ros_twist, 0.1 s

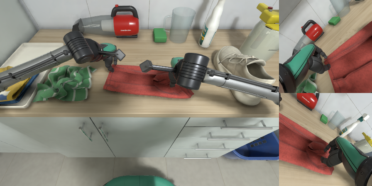R 474 -123 921, 17 -4 -98, 97 -19 17, 12, tips 15 28 124, 15 65 125, 6 44 75, -10 40 66, -22 39 59. L 562 109 914, 17 -5 -98, -96 23 -17, 13, tips 15 -27 124, 15 -66 126, 7 -44 72, -10 -41 65, -22 -40 58. Base. Head 0 46. Camera 132 0 1292, 60 0 -80, 0 -100 0

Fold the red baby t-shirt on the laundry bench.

right_twist: {linear: {x: -0.003, y: -0.001, z: 0.040}, angular: {x: 0.00, y: 0.00, z: 0.00}}
right_gripper: {position: 0.013}
right_thumb: {thumb_x: 0.000, thumb_y: 0.000, thumb_z: 0.000}
right_index: {index_x: 0.000, index_y: 0.000, index_z: 0.000}
right_middle: {middle_x: 0.000, middle_y: 0.000, middle_z: 0.000}
right_ring: {ring_x: 0.000, ring_y: 0.000, ring_z: 0.000}
right_little: {little_x: 0.000, little_y: 0.000, little_z: 0.000}
left_twist: {linear: {x: 0.003, y: 0.009, z: 0.031}, angular: {x: 0.00, y: 0.00, z: 0.00}}
left_gripper: {position: 0.013}
left_thumb: {thumb_x: 0.000, thumb_y: 0.000, thumb_z: 0.000}
left_index: {index_x: 0.000, index_y: 0.000, index_z: 0.000}
left_middle: {middle_x: 0.000, middle_y: -0.001, middle_z: 0.014}
left_ring: {ring_x: 0.000, ring_y: 0.000, ring_z: 0.000}
left_little: {little_x: 0.000, little_y: 0.000, little_z: 0.000}
cmd_vel: {linear: {x: 0.000, y: 0.000}, angular: {z: 0.00}}
head: {pan: 0.00, tilt: 0.00}
